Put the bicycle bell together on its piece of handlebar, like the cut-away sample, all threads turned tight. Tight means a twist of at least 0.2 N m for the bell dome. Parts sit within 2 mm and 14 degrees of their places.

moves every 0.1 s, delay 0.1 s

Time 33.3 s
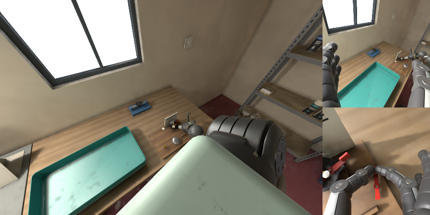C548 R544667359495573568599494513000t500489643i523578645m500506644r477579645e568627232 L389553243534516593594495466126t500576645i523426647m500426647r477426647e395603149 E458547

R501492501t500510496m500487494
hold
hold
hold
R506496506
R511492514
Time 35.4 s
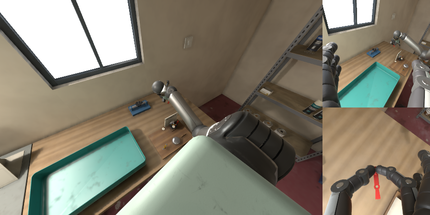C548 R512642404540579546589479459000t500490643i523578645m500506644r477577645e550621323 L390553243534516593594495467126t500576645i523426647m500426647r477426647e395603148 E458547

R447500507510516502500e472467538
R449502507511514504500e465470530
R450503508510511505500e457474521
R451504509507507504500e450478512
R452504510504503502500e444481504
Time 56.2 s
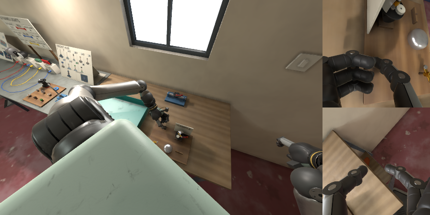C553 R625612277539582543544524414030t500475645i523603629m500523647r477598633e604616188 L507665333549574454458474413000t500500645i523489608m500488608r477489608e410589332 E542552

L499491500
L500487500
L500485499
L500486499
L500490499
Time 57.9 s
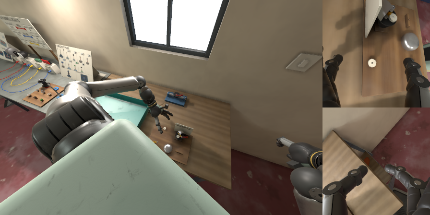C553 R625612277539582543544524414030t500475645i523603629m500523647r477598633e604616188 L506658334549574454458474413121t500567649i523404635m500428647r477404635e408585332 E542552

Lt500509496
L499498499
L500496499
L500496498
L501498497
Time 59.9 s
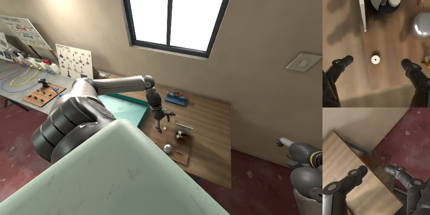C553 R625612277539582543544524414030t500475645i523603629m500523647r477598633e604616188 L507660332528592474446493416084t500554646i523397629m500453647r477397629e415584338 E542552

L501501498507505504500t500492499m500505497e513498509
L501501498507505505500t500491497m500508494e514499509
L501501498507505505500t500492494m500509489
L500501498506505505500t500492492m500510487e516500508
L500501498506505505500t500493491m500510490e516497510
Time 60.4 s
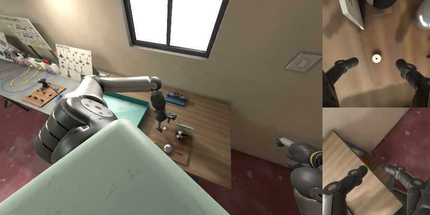C553 R625612277539582542544524414030t500475645i523603629m500523647r477598633e604616188 L507662332518597484438498421060t500542641i523397629m500465637r477397629e422583343 E542552

L501501499506505505500t500492488m500510494e518498510
L501501498506505505500t500490491m500505498e519500508
L501501498506504505500m500502499e519498508
L500502498505504505500t500494497m500503499e520496509
L500502499505504505500t500495499e519495509
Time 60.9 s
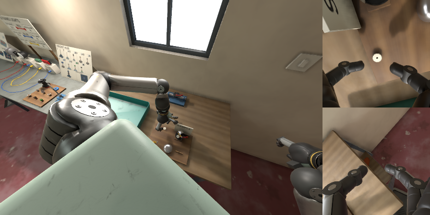C553 R625612277539582542544524414030t500475645i523603629m500523647r477598633e604616188 L507663332507600493432500427040t500530629i523397629m500473631r477397629e432582348 E542552

L500501499504504504500t500498502e519493508
L500501499504504504500i500502502m500512496r500502502e517492508
L500502499503503504500t500498501i500501500m500501500r500501500e516493507
L500503499502502503500
L500504499i500499499r500499499e507497503
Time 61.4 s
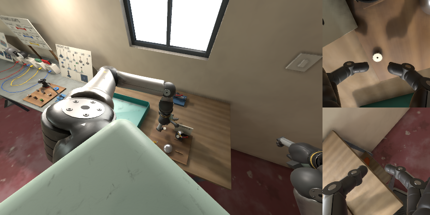C553 R625612277539582543544524414030t500475645i523603629m500523647r477598633e604616188 L507665332500600500427500431031t500527630i523400632m500479630r477400632e440579351 E542552

L499505498i500496496r500496496e503495503
L499504499i500496496r500496496e502496502
L499503499i500496496r500496496e501498501
Li500498498r500498498
hold
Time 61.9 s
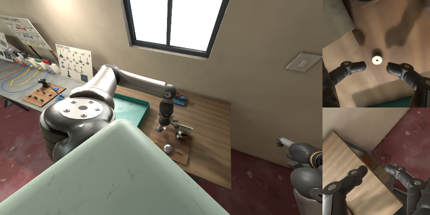C553 R625612277539582543544524414030t500475645i523603629m500523647r477598633e604616188 L507667332500600500427500431032t500526629i523401632m500476630r477401632e441577352 E542552

hold
L500502499i500496497r500496497
L499506499501500499500t500498499i500497497m500503499r500497497e501500500
L499508499t500498500i500496497m500501501r500496497e502497501
L499508499t500499500m500501500e503498501
L499507499t500497499i500502502m500504499r500502502e504498501
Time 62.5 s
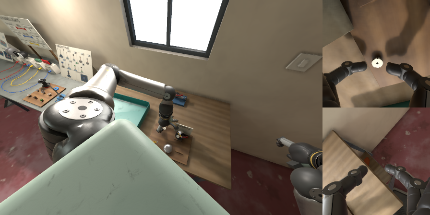C553 R625612277539582543544524414030t500475645i523603629m500523647r477598633e604616188 L507670332501600500427501431030t500525629i523398630m500477630r477398630e441576352 E542552

L499505499t500501500i500499499m500501500r500499499e504498501
L500503499t500499499i500501501m500503499r500501501e503496502
L500503499t500500501i500499499m500499501r500499499e503498501
Li500498498r500498498e503498501
Lt500499501
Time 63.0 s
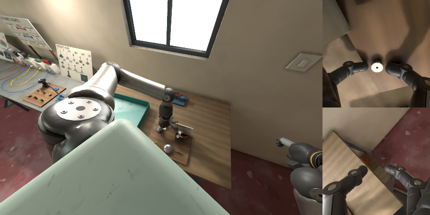C553 R625612277539582543544524414030t500475645i523603629m500523647r477598633e604616188 L507672332501600500427501431027t500524628i523399631m500480630r477399631e442574353 E542552

L499501499
Lt500498501m500501501
Lt500495501m500504501
Lt500495500
Lm500505500
Lt500497500m500505500
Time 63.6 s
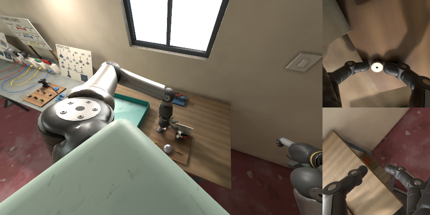C553 R625612277539582543544524414030t500475645i523603629m500523647r477598633e604616188 L507672332501600500427501431019t500520629i523400631m500483630r477400631e442574353 E542552

Lt500497500m500505500
Lm500504500
Lt500502500m500500501
Lt500500499i500499499m500502499r500499499
Lt500499499i500502502m500504498r500502502
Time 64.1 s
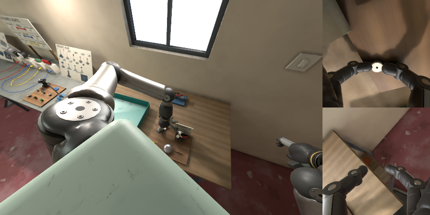C553 R625612277539582543544524414030t500475645i523603629m500523647r477598633e604616188 L507672332501600500427501431015t500519628i523400631m500487630r477400631e442574353 E542552

L499501499i500505504r500505504
Lt500497500i500506505m500504499r500506505
Li500506504r500506504
Li500505503r500505503
Li500504502m500504499r500504502
Li500506504r500506504
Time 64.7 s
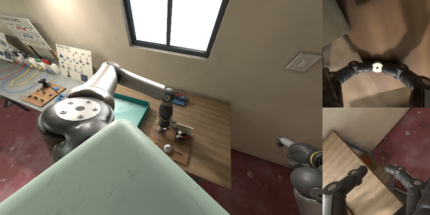C553 R625612277539582543544524414030t500475645i523603629m500523647r477598633e604616188 L507672332501600500427501431013t500518628i523409638m500487630r477409638e442574353 E542552

L499498500t500497499i500507504r500507504
L499494500
L500491499
L500490499t500497499i500503502m500505498r500503502
L501487503501501500500e502490503
L502484507502504499500e502485504
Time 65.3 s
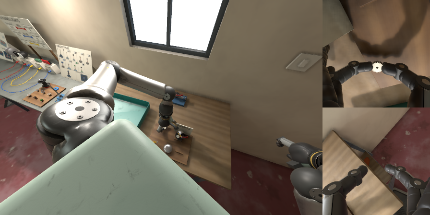C553 R625612277539582543544524414030t500475645i523603629m500523647r477598633e604616188 L507668332501600501427501432013t500518628i523416642m500487630r477416642e442571354 E542552

L504483514505511498500e499486503
L506484519508517497500e495488502
L507485523510522496500e492490500
L506486524512525497500
L506488523512525498500
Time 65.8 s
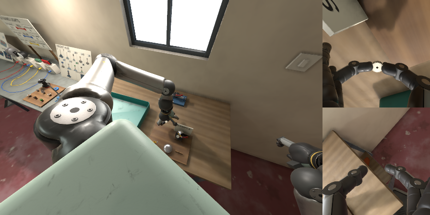C553 R625612277539582543544524414030t500475645i523603629m500523647r477598633e604616188 L510660342508599513411513457013t500518628i523418643m500487630r477418643e438565354 E542552

L507489522512525499500
L507490522512526501500
L506490521512526502500
L506491521511525503500
L506491522510526505500
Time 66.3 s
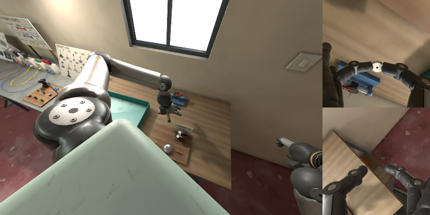C553 R625612277539582543544524414030t500475645i523603629m500523647r477598633e604616188 L514654355518594529402516508013t500518628i523418643m500487630r477418643e434563353 E542552

L506491521509526506500
L506491522508526508500
L507491521506526509500e504492503
L507492521504526510500e509491503
L507492523502526511500
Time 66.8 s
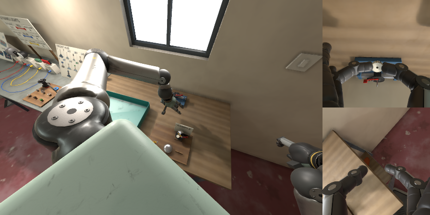C553 R625612277539582543544524414030t500475645i523603629m500523647r477598633e604616188 L518650368520592533417499555013t500518628i523418643m500487630r477418643e434559354 E542552

L507492523501526511500
L507492523499526511500
L507493524497526511500
L508494524495525511500
L508495525495525511500
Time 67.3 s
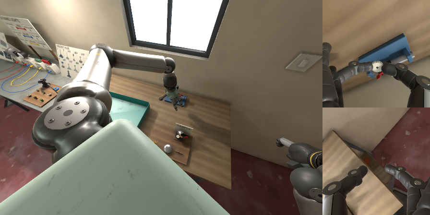C553 R625612277539582543544524414030t500475645i523603629m500523647r477598633e604616188 L522646381515596522455487588013t500518628i523418643m500487630r477418643e444556356 E542552

L508496526494525511500
L509498527492525510500e547491505
L510504527491524508500e553488501
L509507525492520507500
L507509519495514504500
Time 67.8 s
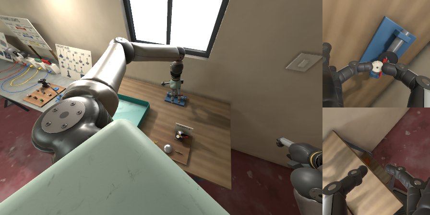C553 R625612277539582542544524414030t500475645i523603629m500523647r477598633e604616188 L527647396503600503502497600013t500518628i523418643m500487630r477418643e468552357 E542552

L504511510498507502500
L501507504
L499502500501501500500
hold
hold
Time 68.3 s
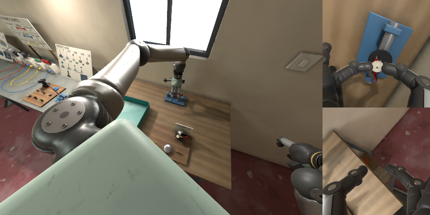C553 R625611277539582543544524414030t500475645i523603629m500523647r477598633e604616188 L529651400500600500512500599013t500518628i523418643m500487630r477418643e475554356 E542552

L500505497
L499510496
L499510496
L499507498
L499504498m500506497
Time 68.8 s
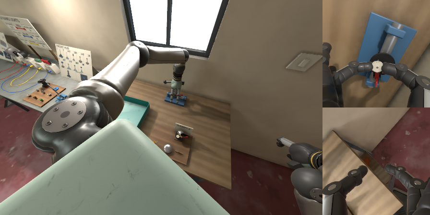C553 R625612277539582543544524414030t500475645i523603629m500523647r477598633e604616188 L529655399500600500512500599013t500518628i523418643m500487630r477418643e475556356 E542552

hold
L499499499
hold
hold
hold
L501499499
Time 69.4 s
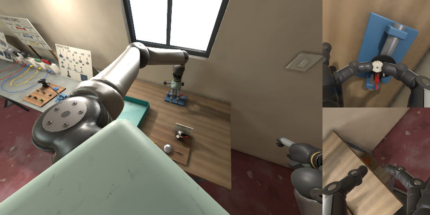C553 R625611277539582543544524414030t500475645i523603629m500523647r477598633e604616188 L529656399500600500512500599013t500518628i523418643m500488630r477418643e475556356 E542552

L503499501499500501500
L503500501
hold
L499501499
L499503498
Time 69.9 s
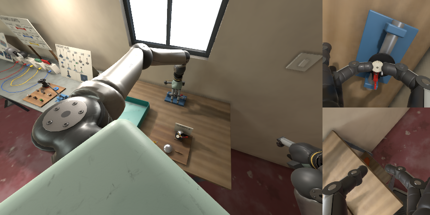C553 R625612277539582543544524414030t500475645i523603629m500523647r477598633e604616188 L530656400499600499512501599013t500518628i523418643m500488630r477418643e478557355 E542552

L499504498
L500504499
L500504499
L499504498
L499502498
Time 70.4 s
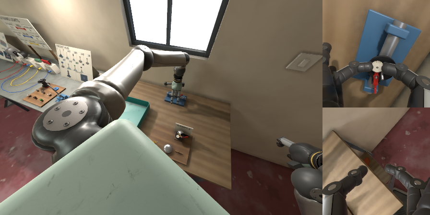C553 R625612277539582543544524414030t500475645i523603629m500523647r477598633e604616188 L530659400499600499512501599012t500518628i523418643m500488630r477418643e479559355 E542552

L499499499
hold
hold
hold
hold
hold
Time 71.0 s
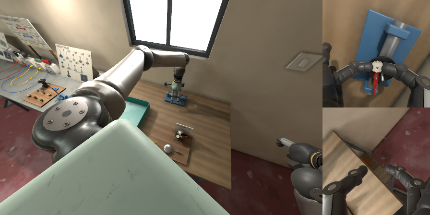C553 R625612277539582543544524414030t500475645i523603629m500523647r477598633e604616188 L530659400499600499512501599012t500518628i523418643m500488630r477418643e479559355 E542552

Lt500498500
Lt500499500m500502499
Lt500501500m500500501
Lm500499500
Lt500501500
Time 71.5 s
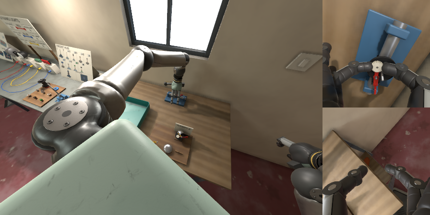C553 R625611277539582543544524414030t500475645i523603629m500523647r477598633e604616188 L530659400499600499512501599014t500519629i523418643m500487631r477418643e479559355 E542552

Lt500501500m500499500
Lt500502500m500498500
Lt500506500i500496498m500493499r500496498
Lt500507501i500488493m500492500r500488493
Li500487492r500487492
Lt500505501i500486490m500498501r500490493
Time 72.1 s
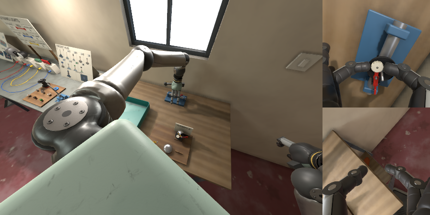C553 R625611277539582543544524414030t500475645i523603629m500523647r477598633e604616188 L530659400499600499512501599025t500523628i523411640m500480630r477411640e479559355 E542552

L499496499i500491492r500494495
L499492499t500504500i500493494m500500501r500496497
L500488498t500502500m500497500r500495496
L500486498t500498500m500499500
L499485499t500501500i500496496m500496499r500496497
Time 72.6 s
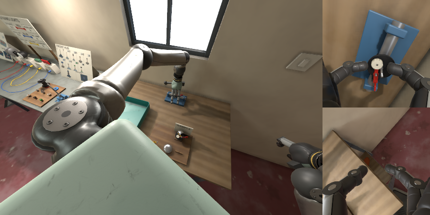C553 R625611277539582543544524414030t500475645i523603629m500523647r477598633e604616188 L530655400500600499512501599032t500527629i523400632m500478631r477403634e478556355 E542552

L499485499t500500501i500497497r500496496
L499489499t500501500m500497500
Li500496497r500496496
Lr500498498
Li500498498
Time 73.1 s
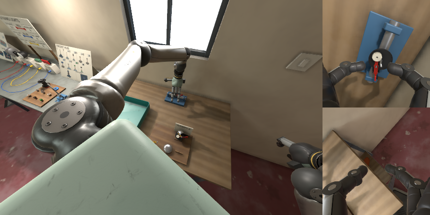C553 R625611277539582543544524414030t500475645i523603629m500523647r477598633e604616188 L530650400499600499512501599035t500527629i523399630m500475631r477401633e477554356 E542552

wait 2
Lr500495495
L499499498
hold
L499498498
hold
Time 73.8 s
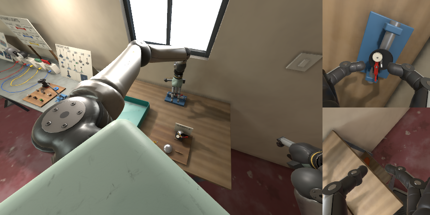C553 R625611277539582543544524414030t500475645i523603629m500523647r477598633e604616188 L530650400499600499512501599035t500527629i523397629m500475631r477402633e476554356 E542552

hold
Lt500500501m500499501r500496496
Lt500507508m500492507
Lt500523516m500476515
Lt500539516m500463515
Lt500540510m500461509
Lt500526503m500474502r500496496
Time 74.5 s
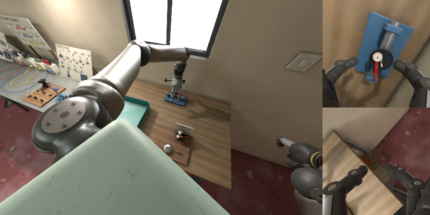C553 R625611277539582543544524414030t500475645i523603629m500523647r477598633e604616188 L530650400499600499512501599090t500553646i523397629m500446647r477402634e476554356 E542552

Lt500516498m500487499
hold
hold
L498496495
L496494491501500500500t500499500m500501500r500495495
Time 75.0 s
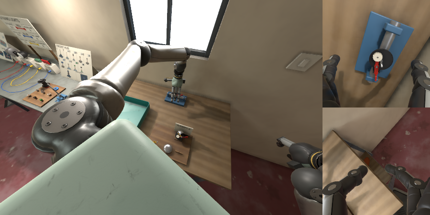C553 R625611277539582543544524414030t500475645i523603629m500523647r477598633e604616188 L529650399499600499512501599126t500575645i523397629m500426647r477403634e475554356 E542552

L494493486502501499500t500496501i500501501m500506502r500496496e482492502
L492494482504501498500t500498500i500500501m500501500r500495495
L490495479506501497500t500499500
L489497475507501496500t500497501i500502502m500505501r500496497
L489496472508502496500t500500499i500500499m500500499r500495495
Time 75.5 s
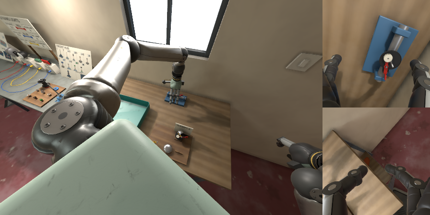C553 R625612277539582543544524414030t500475645i523603629m500523647r477598633e604616188 L526648391503600507513493599126t500573645i523398630m500428647r477402633e458551358 E542552

L488496469509502495500t500496499i500499499m500503499
L487497467511502495500m500504499r500497497
L486498466512502496500t500495500
L487498466511502496500t500493500m500507500
L487499465511502497500t500491500m500508500e486501498
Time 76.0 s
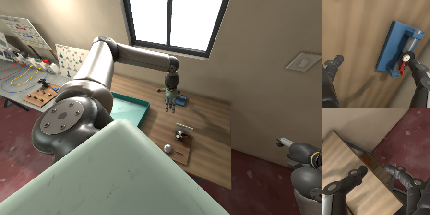C553 R625612277539582543544524414030t500475645i523603629m500523647r477598633e604616188 L519646374512596527515472595115t500568645i523399631m500435647r477397629e441552356 E542552

L487500466510502499500t500490500m500510500e496501499
L487499467509502501500t500492500m500511500e505502501
L487500467508502503500t500493500m500511500e517500505
L488501466506502505500t500494500m500511500e531496507
L489500467504501507500t500494500m500511500e547489507
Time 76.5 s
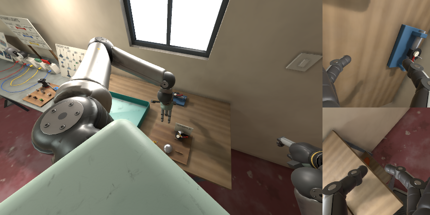C553 R625611277539582543544524414030t500475645i523603629m500523647r477598633e604616188 L512647357512590543519456588089t500556645i523399631m500450647r477397629e446551357 E542552

L489500467503500510500t500493500m500510500e561482504
Re500501501 L488501467501500512500t500492500m500511500e569479499
L488502467499499514500t500491500m500505500e569478493
L487502468497498516500t500491500m500506500e563483488
L489500469495498517500t500491500m500506500e559483482
